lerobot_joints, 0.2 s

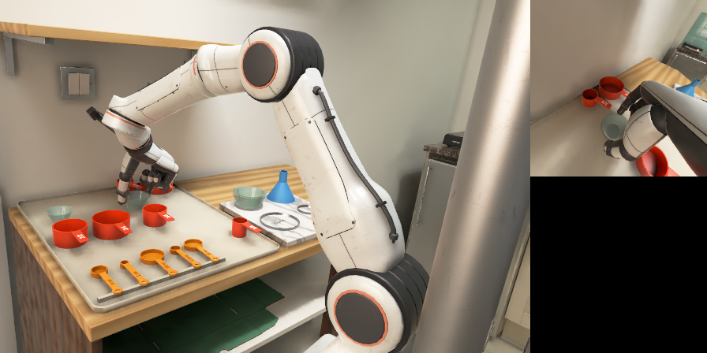R joints -1 29 86 -62 56 99, 789 -98 930, 34 7 -94, 20 -98 0, 45, tips 21 20 177, 21 110 178, 9 62 95, -14 59 84, -31 58 76. Torso joints 430. Base. Camera -110 490 1328, 60 -75 -30, -76 -64 9
{"j1.pos": -1.1, "j2.pos": 29.2, "j3.pos": 86.4, "j4.pos": -62.0, "j5.pos": 56.2, "j6.pos": 99.0, "grip.pos": 33, "thumb_x.pos": 21.1, "thumb_y.pos": 19.8, "thumb_z.pos": 177.1, "index_x.pos": 21.3, "index_y.pos": 110.5, "index_z.pos": 177.6, "middle_x.pos": 8.8, "middle_y.pos": 62.2, "middle_z.pos": 94.9, "ring_x.pos": -14.1, "ring_y.pos": 58.7, "ring_z.pos": 84.5, "little_x.pos": -30.8, "little_y.pos": 57.5, "little_z.pos": 76.4, "t1.pos": 430.3, "forward.pos": 0.0, "left.pos": 0.0, "turn_left.pos": 0.0}

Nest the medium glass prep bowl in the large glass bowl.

{"j1.pos": -0.5, "j2.pos": 27.1, "j3.pos": 86.0, "j4.pos": -60.8, "j5.pos": 57.7, "j6.pos": 95.6, "grip.pos": 22, "thumb_x.pos": 21.5, "thumb_y.pos": 25.4, "thumb_z.pos": 176.8, "index_x.pos": 21.5, "index_y.pos": 105.9, "index_z.pos": 177.6, "middle_x.pos": 8.8, "middle_y.pos": 62.0, "middle_z.pos": 94.9, "ring_x.pos": -14.2, "ring_y.pos": 58.8, "ring_z.pos": 84.4, "little_x.pos": -30.3, "little_y.pos": 57.5, "little_z.pos": 76.3, "t1.pos": 430.4, "forward.pos": 0.0, "left.pos": 0.0, "turn_left.pos": 0.0}
